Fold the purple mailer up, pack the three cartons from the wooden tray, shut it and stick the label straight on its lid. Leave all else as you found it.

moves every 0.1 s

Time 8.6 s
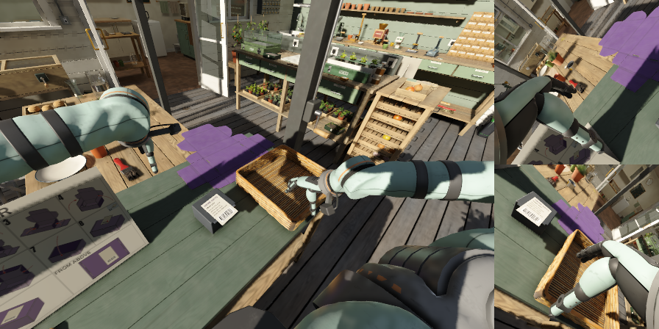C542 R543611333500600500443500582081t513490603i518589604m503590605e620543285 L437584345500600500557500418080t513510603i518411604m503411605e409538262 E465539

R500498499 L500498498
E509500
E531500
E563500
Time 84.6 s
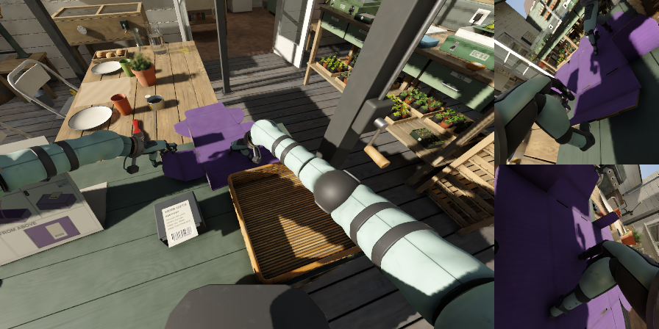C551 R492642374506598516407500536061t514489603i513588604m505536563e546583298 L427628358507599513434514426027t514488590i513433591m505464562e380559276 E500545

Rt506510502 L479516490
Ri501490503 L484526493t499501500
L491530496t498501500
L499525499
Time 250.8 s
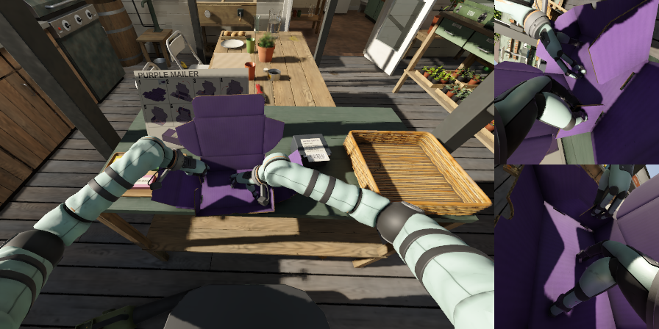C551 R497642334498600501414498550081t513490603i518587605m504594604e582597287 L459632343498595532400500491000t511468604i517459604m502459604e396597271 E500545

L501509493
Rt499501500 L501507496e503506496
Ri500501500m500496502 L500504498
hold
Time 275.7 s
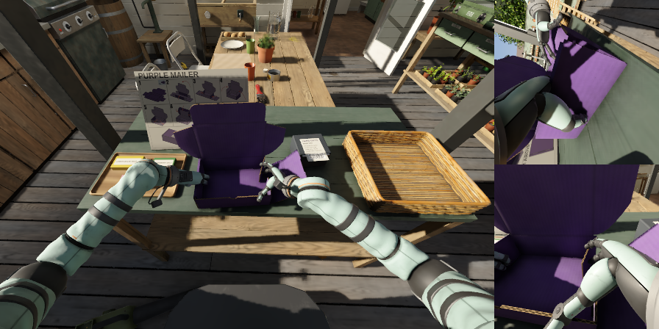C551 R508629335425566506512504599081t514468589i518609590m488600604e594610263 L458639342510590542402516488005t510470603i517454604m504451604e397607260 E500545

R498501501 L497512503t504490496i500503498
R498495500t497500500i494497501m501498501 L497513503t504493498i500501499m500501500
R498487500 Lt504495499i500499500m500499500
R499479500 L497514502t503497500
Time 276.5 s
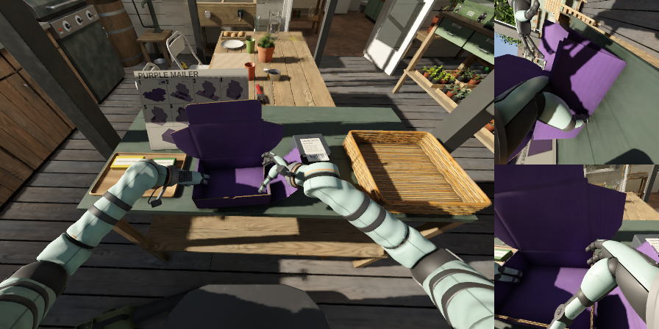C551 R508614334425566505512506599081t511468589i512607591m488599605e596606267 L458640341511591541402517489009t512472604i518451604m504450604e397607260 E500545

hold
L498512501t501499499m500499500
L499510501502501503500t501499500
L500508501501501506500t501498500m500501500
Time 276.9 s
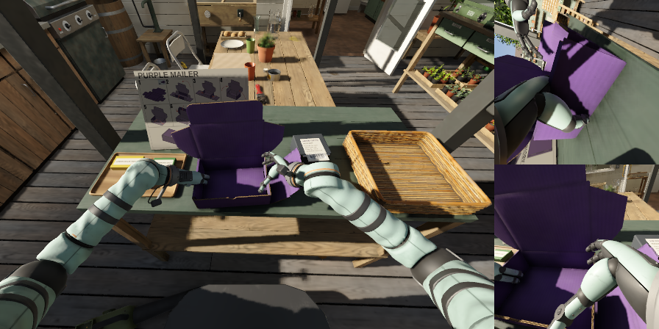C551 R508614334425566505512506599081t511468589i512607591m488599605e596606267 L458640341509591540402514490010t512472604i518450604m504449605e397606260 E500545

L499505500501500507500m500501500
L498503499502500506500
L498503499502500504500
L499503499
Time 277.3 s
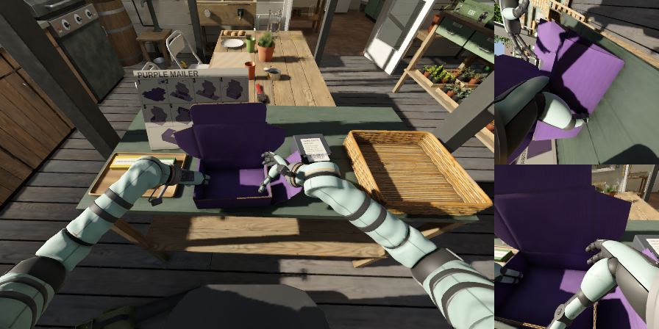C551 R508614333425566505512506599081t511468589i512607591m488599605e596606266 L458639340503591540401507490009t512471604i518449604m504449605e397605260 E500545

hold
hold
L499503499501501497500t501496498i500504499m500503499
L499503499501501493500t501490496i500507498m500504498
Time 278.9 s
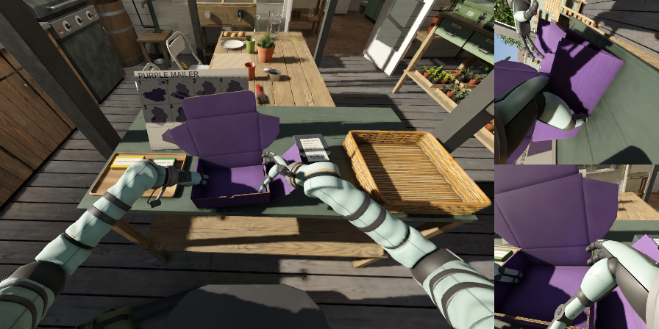C551 R508614334425566505512506599081t511468589i512607591m488599605e596606267 L458640341512591541402518490006t512470604i517452604m503451604e397606260 E500545

Lt502498499i501500500m501500500
Lt502498500
Lt501498500
Lt501498500i500499500
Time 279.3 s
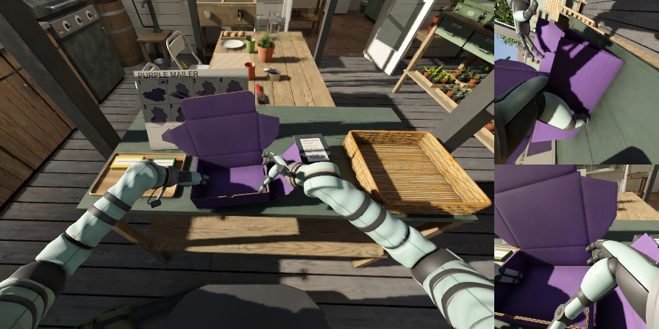C551 R508614334425566505512506599081t511468589i512607591m489599605e596606267 L458641341512591541402517490007t512471604i518452604m504451604e397606259 E500545

Lt501498500
Li500499501
Lt501499500
hold
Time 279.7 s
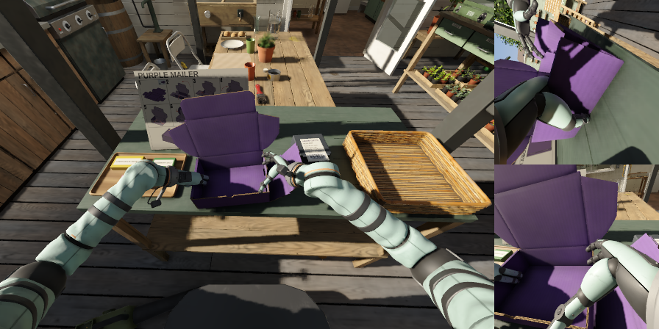C551 R508614334425566505512506599081t511468589i512607591m489599605e596606267 L458641341512591541402518490007t512472604i518452604m504451604e397606259 E500545

L499511501502501501500m499500500
L499509501502501502500
L499507500502500504500
L500505500501500505500
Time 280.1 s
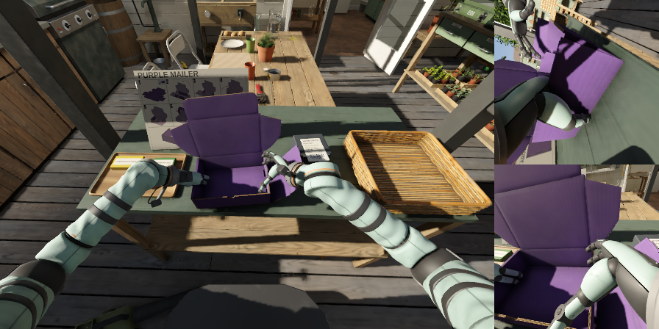C551 R508614334425566505512506599081t511468589i512607591m489599605e596606267 L458640341508591540401513490008t512472604i518452605m503450605e397606259 E500545

L500503499501500505500t500498499
L499501498501500506500m500501500
hold
L499501498i500501500
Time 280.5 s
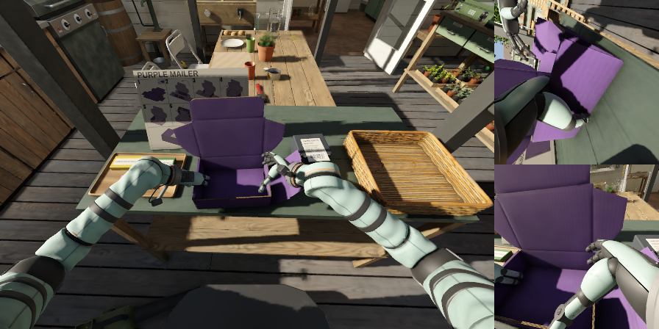C551 R508614333425566505512506599081t511468589i512607591m489599605e596606266 L458640340503592540401507490008t512471604i518451605m503450605e396605260 E500545

hold
hold
L499501499
hold
R501499500500499499500t501502502i506500501m509494501 Lt501496499i500502499m500502499
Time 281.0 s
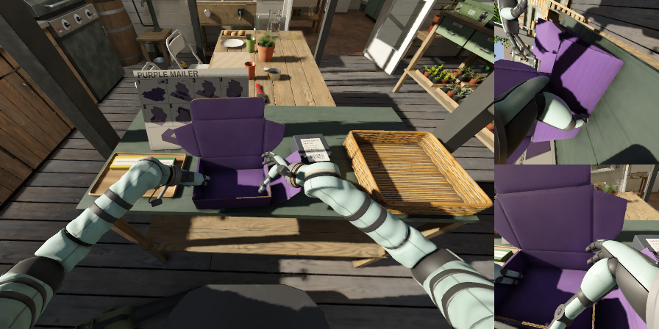C551 R508614333425566505512506599081t511468589i512607591m489599605e596606266 L458640340503591540401507490008t512471604i518451605m503450605e396605260 E500545

R504497501502494494500t501508507i506495506m515483501 L498501499501501500500t502488496i499507497m500505498
R507495502503490490500t501512509i505491508m513480500 L497501499t503480492i499512495m501508497
R508494502504488488500t501511508i502490508m507486499 L497501499t503476489i499514493m501509496
R508494502504487487500t500510505i501487508m502491499 Lt503477490
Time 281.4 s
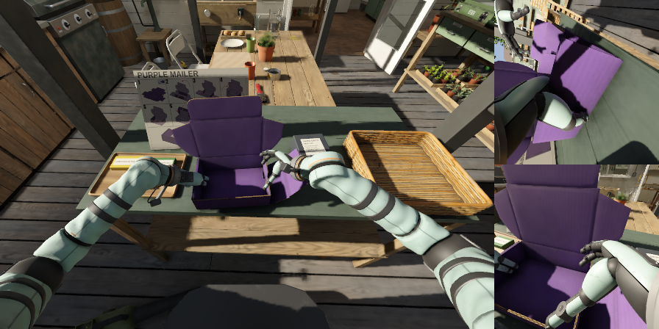C551 R512612334435576498497500600081t513480598i518598599m503578605e600599271 L457640340503591540401507491004t513469603i518453604m504452605e396604260 E500545

R508493502504486487500t500508504i500488507m500490500 Li499514494
R508493502504486487500t500508504i500487505m500488500
R508494502504487487500t500507504i500487503m500488500
R508494501504487487500t500507503i500490501m500488500
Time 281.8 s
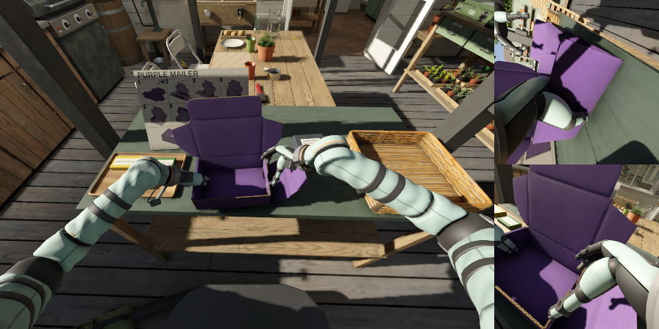C551 R515611335451587492479497598075t513488602i518584605m503567605e604589277 L457640340503591540401507491004t513469604i517453604m504452605e396604260 E500545

R508494501504487487500t500511502i500490500m500495500
R508494502504487487500t500511501i500488500m500495500
R507494502504487487500t500509500i500488500m500497500
R507495502503487487500t500511500i500488500m500497500
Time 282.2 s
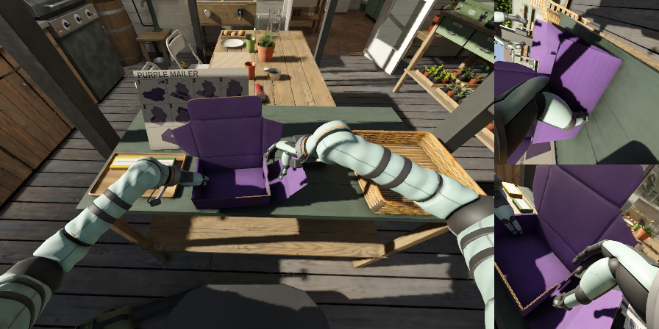C551 R520609336473596490457497590050t513501604i518568605m503559605e606581282 L457640340503591540401507491004t513469604i517453604m504452605e396604260 E500545

R507495501504487488500t500512500i500488500
R508495501504487488500t500512500i500495500
R508495502504487487500t500511500i500495500
R508496501504487488500t500511500i500497500
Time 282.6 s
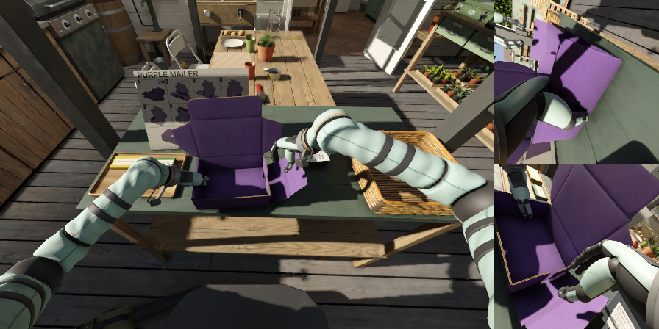C551 R524608337494600493440502580032t513514605i518560605m503558605e605575286 L457640340503591540401507491004t513469604i517453604m504452605e396604260 E500545

R511496501506486491500t500505499i500494499m500498499
R515496502509486495500t500501500i500499500m500499500
R518496502511486499500t500501500i500499500
R519497502511486501500t501510498i500495499m500498499
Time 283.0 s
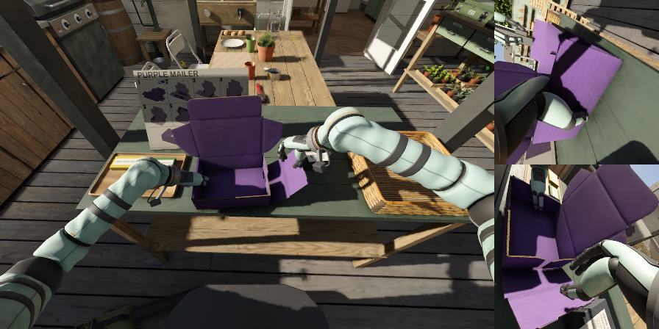C551 R531606338500600506424496565026t513518604i518557605m503557605e610573283 L457640340503591540401507491004t513469604i517453604m504452605e396604260 E500545

R519497503511486501500t500502500i500501500m500501500
R519498504512486501500t500501500
R520499504512485501500
R520499503512485501500
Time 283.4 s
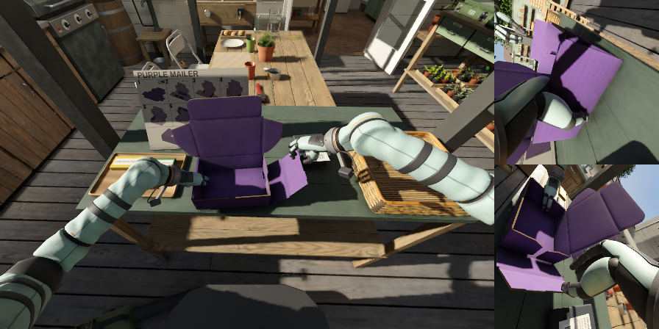C551 R540606341495597523412484545024t513521604i518558605m503558605e616574274 L457640340503591540401507491004t513469604i517453604m504452605e396604260 E500545

R520498503512485501500
R520499503512485501500
R519500503512485502500 Lt502478490m500509495
R518503503511486501500
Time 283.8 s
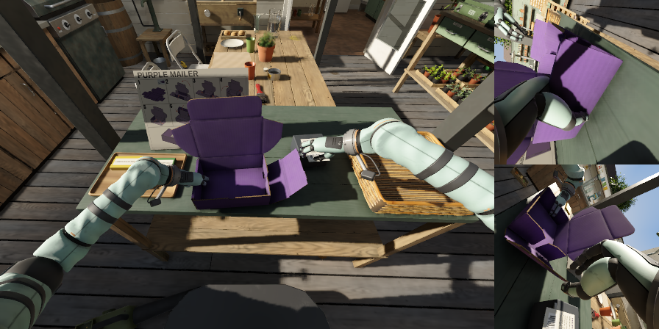C551 R548606343485591538405476521024t513521604i518558605m503558605e621575267 L457640340503591540401507491004t513469604i517453604m504452604e396604260 E500545

R516513503509490500500
R513523502506493500500
R510533501503496500500
R506537500
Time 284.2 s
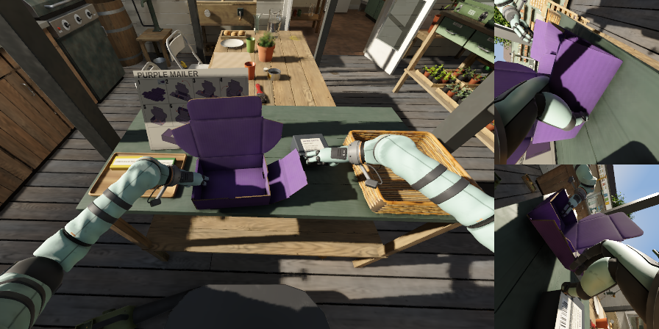C551 R553616344481588543404474510024t513521604i518558605m503558605e620583262 L457640340503591540401507491004t513469604i517453604m503452604e396604260 E500545

R502524499
hold
hold
hold
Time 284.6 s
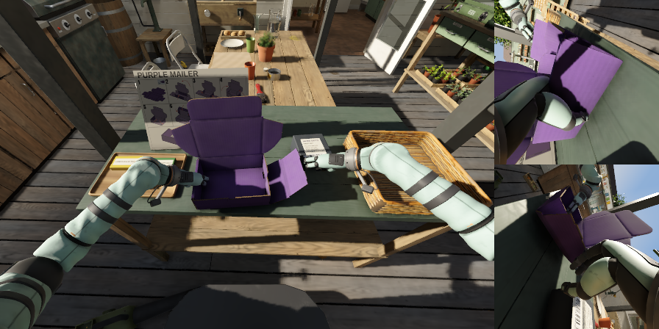C551 R554622344481588543404474510024t513521604i518558605m503558605e618586261 L457640340503591540401507491004t513469604i517453604m503452604e396604260 E500545

hold
hold
R499498499
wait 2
R490497501500499501500t500496500i500503500m500503500
R481495502500497501500t500491500i500509500m500509500
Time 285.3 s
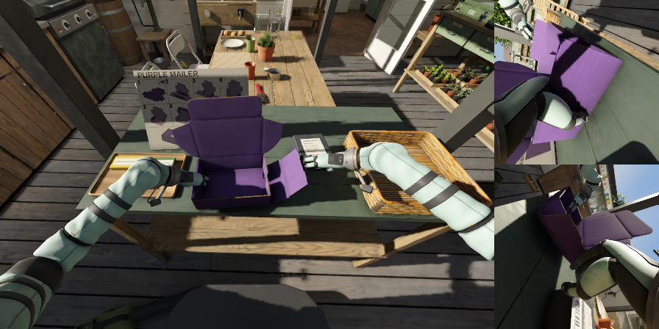C551 R552622345480588543404474510025t513521604i518558605m503558605e618586262 L457640340503591540401507491004t513469604i517453604m503452604e396604260 E500545

R480491501500496503500t500486500i500514500m500514500
R482487500501495505500t500483500i500517500m500515500
R482487499501495506500t500486500i500513500m500518499
R480488499500495506500m500512500
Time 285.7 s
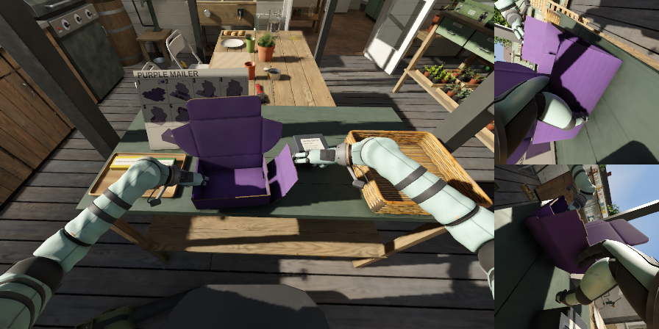C551 R545618345473587542405469504054t513506604i518574605m503572605e615588266 L457640340503591540401507491004t513469604i517453604m503452604e396604260 E500545

R474487499500495507500m500506500
R466488498500495508500
R461491497500497507500
R460495497500499507500
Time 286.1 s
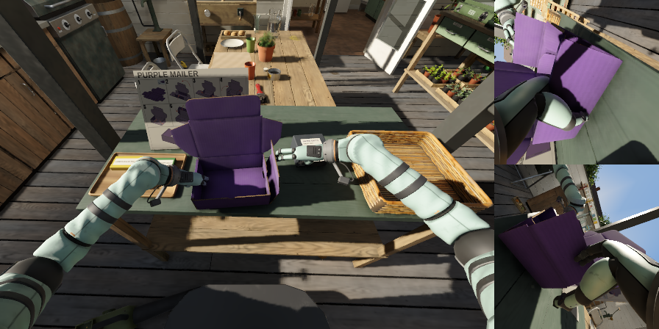C551 R530613344460583539409458497067t513500604i518578605m503581605e609591270 L457640340503591540401507491004t513469604i517453604m503452604e396604260 E500545

R463502497500500506500m500499500
R467508497500500505500m500498500
R474512497
R480515497500500500500i500502500 Lt501478490i500513494
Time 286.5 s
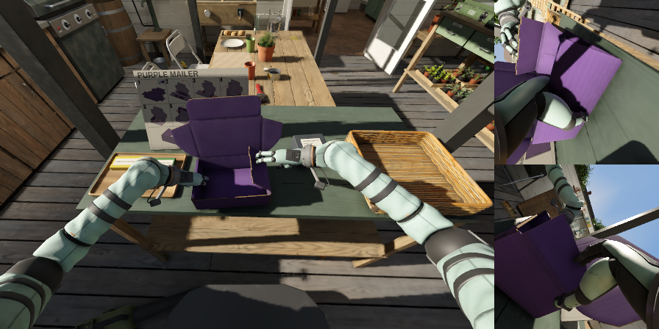C551 R516616343454580539413452497066t513500604i517577605m503579605e601597273 L457640340503591540401507491004t513469604i517453604m503452604e396604260 E500545

R484517498501500495500
R487518498501500491500i501502500
R491518498500500489500i501502500
R494519499500500490500
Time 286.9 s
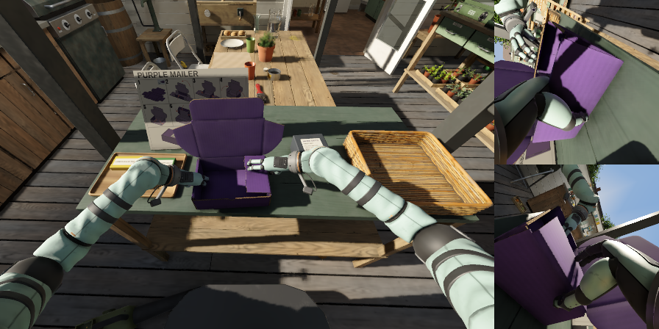C551 R510625343463584539408461497067t513500604i517579605m503579605e597598275 L457640340502592540401507491004t512469604i517453604m503452604e396604260 E500545

R496520500
R498520500500500500500i501499500
R499512500
R500503500i501498500
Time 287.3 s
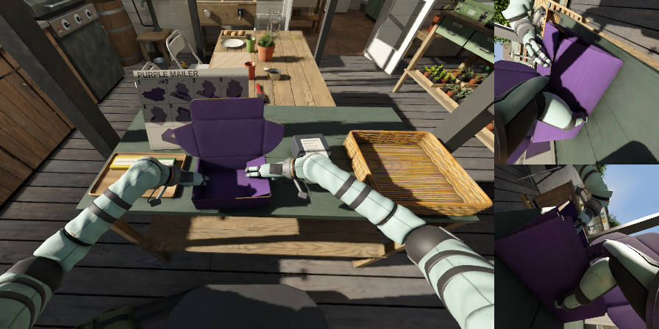C551 R509633343466585539407464497067t513500604i518580605m503579605e594601275 L457640340502592540401507491004t512469604i517453604m503452604e396604260 E500545

hold
Ri500498500
hold
Rt500504500m500497500
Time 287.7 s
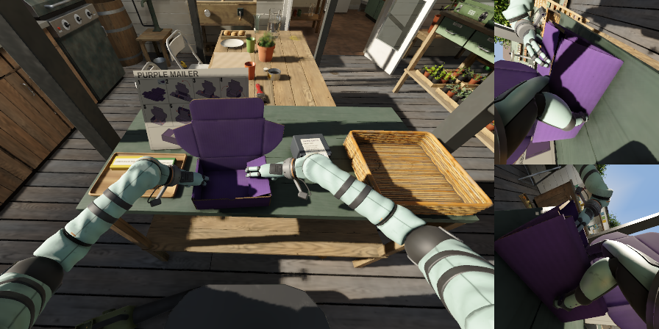C551 R509633343466585539407464497067t513500604i518580605m503579605e594601275 L457640340502592540401507491004t512469604i517453604m503452604e396604260 E500545

R499499498500501501500t500506500i500499500m500495500
R499499497t500501500m500495500
R499500498500501497500m500495500
R500501499500501493500t501507501i500495501m500499500
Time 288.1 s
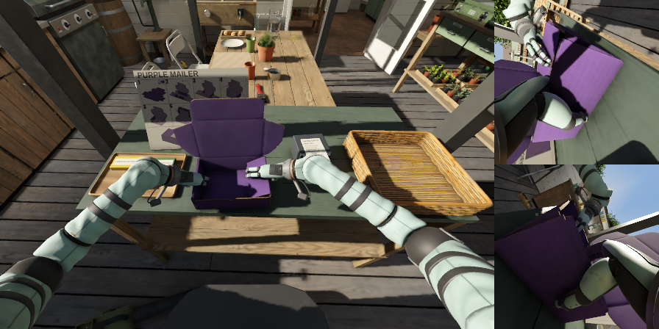C551 R509633343467586539406465498064t512500604i518580605m503575605e595601275 L457640340502591540401507491004t512469604i517453604m503452604e396604260 E500545

R501501499500500492500t501511501i500494501m500499500
R501501500501500492500i500494501
R501501499501500493500t500507500m500499500
R501501499500500493500t500507500i500495500m500498500
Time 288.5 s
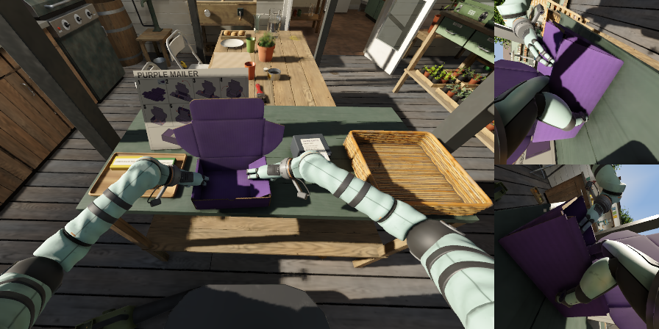C551 R510634343477589540403476498056t513506605i518576606m503574605e595598277 L457640340502591540401507491004t512469604i517453604m503452604e396604260 E500545

R501501500500500493500t500507500i500495500
R502500500500500493500t500508500i500493500m500497500
R502500500500500493500t500509499i500493500m500496500 Lt502478490i500512495m500510495
R502500499500500494500t500510499i500492500m500495500
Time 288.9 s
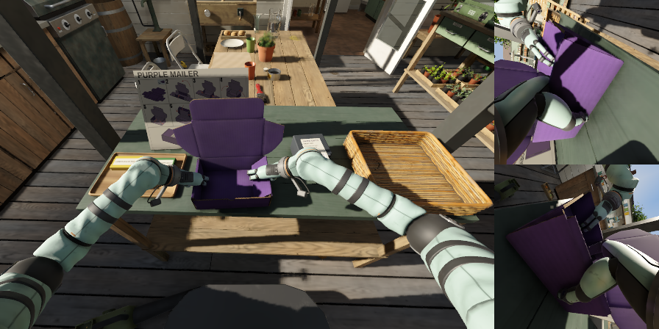C551 R511635343487591540401486498047t513511605i518571606m503571605e595596280 L457640340502591540401507491004t512469604i518453604m503452604e396604260 E500545

R502500499500500495500t500512498i499491499m500494499
R502499500500500495500t501512498i499489499m500494499 Li498510495m502509495
R502499500500500495500t501513497i500489498m500493499
R502500499500500496500t501514497i500489498m500493499
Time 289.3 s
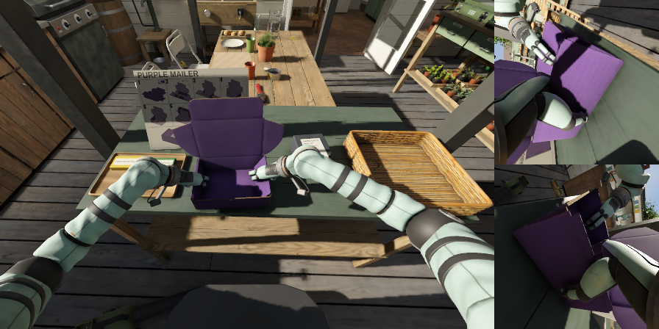C551 R513635343494591540400494498032t513519604i517563605m503563604e594594281 L457640340503591540401507491004t512469604i519453604m504452604e396604260 E500545

R502500499t501514497i500490498m500494499
R502499499500500498500t501514497i500491498m500495499
R502498499500500499500t501515496i500491498m500495499
R503498499t502515496i500489498m500495500 Lt502478490m500510494
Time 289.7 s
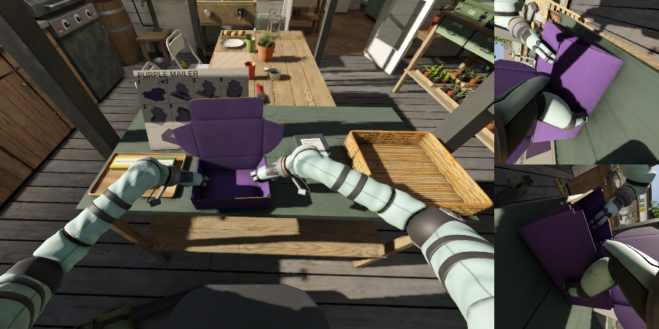C551 R514636343496591540400497498022t512524603i518559604m503558604e595593282 L457640340503591541401507491004t512469604i519453604m504452604e396604260 E500545

R503498499500500502500t502515495i499488497m500494499
R502498500500500503500t502514496i499487497m501493499
R502499500500500503500t502514496i499487497m501492498
R502500499500500503500t502515495i500486496m500492497
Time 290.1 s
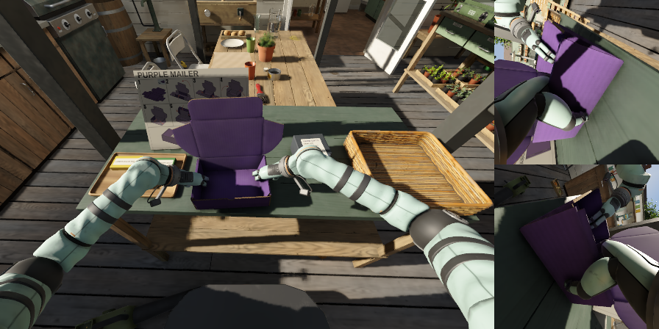C551 R515636343493591540400494498017t512527603i517557605m504557605e596594281 L457640340503591541401507491004t512469604i519453604m504452604e396604260 E500545

Rt502517494i500485495m500491497
Rt503519493i499483494m500489496
Ri499484495
Rt502514496i499487496m500492497 Lt503478490
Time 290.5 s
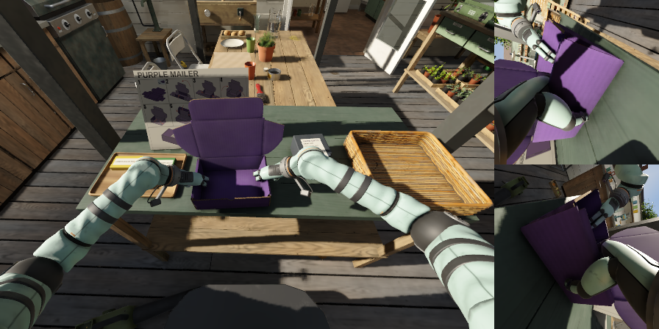C551 R515636343492591540400492498014t512528603i517555604m504555605e596594280 L457640340503591540401507491004t512469604i519453604m504452604e396604260 E500545

Rt502516495m500492497
Rt502514495
R500498500500500498500
R500498500500500495500
